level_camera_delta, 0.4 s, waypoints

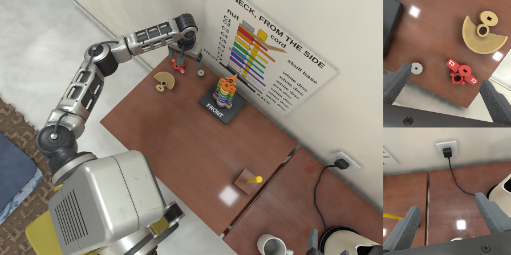R 352 760 -129, 39 73 56, 82 0 -57, 80. L -24 1003 499, -5 99 -10, -90 0 44, 100. Base. Camera 1117, 0 97 23, 100 0 0

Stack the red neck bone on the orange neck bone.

R500500500 L468550531510552492500
